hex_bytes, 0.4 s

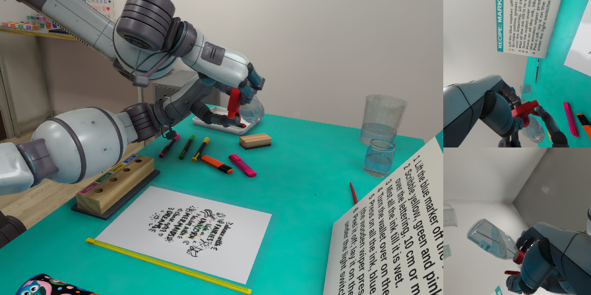R 51 247 774, 89 6 -46, 29 -83 47, 65, tips 21 16 153, 33 101 154, 9 103 154. L 43 213 747, 31 60 74, -92 0 38, 16, tips 21 -40 153, 34 -76 154, 9 -76 154. Base. Camera 450, 2 43 90, 100 -4 0

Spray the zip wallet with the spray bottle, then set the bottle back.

8008008008008008008707FE85780C8027C07FF7FE7C8804800800800800800800FF2800800800800800800800800800800800800
